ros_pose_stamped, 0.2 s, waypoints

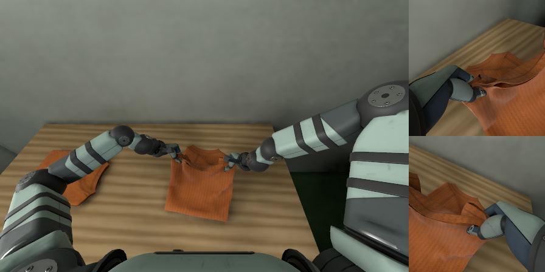R 424 -93 161, -17 46 -87, 95 -17 -28, 0, tips 12 28 105, 18 40 105, 3 41 106, -10 39 103. L 460 107 160, -33 -42 -84, -94 20 27, 0, tips 13 -32 105, 18 -42 106, 3 -41 107, -10 -38 102. Base. Head 0 52. Camera 130 0 757, 61 0 -79, 0 -100 0
right_pose: {position: {x: 0.4238, y: -0.0927, z: 0.1609}, orientation: {x: -0.760, y: -0.599, z: -0.075, w: 0.241}}
right_gripper: {position: 0.0000}
right_thumb: {thumb_x: 0.0119, thumb_y: 0.0284, thumb_z: 0.1051}
right_index: {index_x: 0.0181, index_y: 0.0403, index_z: 0.1049}
right_middle: {middle_x: 0.0033, middle_y: 0.0410, middle_z: 0.1060}
right_ring: {ring_x: -0.0105, ring_y: 0.0389, ring_z: 0.1030}
left_pose: {position: {x: 0.4598, y: 0.1069, z: 0.1596}, orientation: {x: 0.632, y: -0.723, z: 0.052, w: 0.275}}
left_gripper: {position: 0.0000}
left_thumb: {thumb_x: 0.0127, thumb_y: -0.0320, thumb_z: 0.1046}
left_index: {index_x: 0.0181, index_y: -0.0424, index_z: 0.1056}
left_middle: {middle_x: 0.0034, middle_y: -0.0407, middle_z: 0.1070}
left_ring: {ring_x: -0.0102, ring_y: -0.0381, ring_z: 0.1019}
base: {forward: 0.0000, left: 0.0000, turn_left: 0.000}
head: {pan: -0.001, tilt: 0.906}

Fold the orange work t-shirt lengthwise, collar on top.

right_pose: {position: {x: 0.4238, y: -0.0927, z: 0.1619}, orientation: {x: -0.760, y: -0.599, z: -0.075, w: 0.241}}
right_thumb: {thumb_x: 0.0190, thumb_y: 0.0709, thumb_z: 0.0791}
right_index: {index_x: 0.0141, index_y: 0.0169, index_z: 0.0904}
right_middle: {middle_x: 0.0047, middle_y: 0.0267, middle_z: 0.0975}
right_ring: {ring_x: -0.0102, ring_y: 0.0386, ring_z: 0.1024}
left_pose: {position: {x: 0.4600, y: 0.1072, z: 0.1614}, orientation: {x: 0.632, y: -0.723, z: 0.052, w: 0.275}}
left_thumb: {thumb_x: 0.0189, thumb_y: -0.0719, thumb_z: 0.0785}
left_index: {index_x: 0.0150, index_y: -0.0182, index_z: 0.0922}
left_middle: {middle_x: 0.0047, middle_y: -0.0252, middle_z: 0.0974}
left_ring: {ring_x: -0.0110, ring_y: -0.0387, ring_z: 0.1025}
base: {forward: 0.0003, left: 0.0000, turn_left: 0.000}
head: {pan: 0.002, tilt: 0.907}
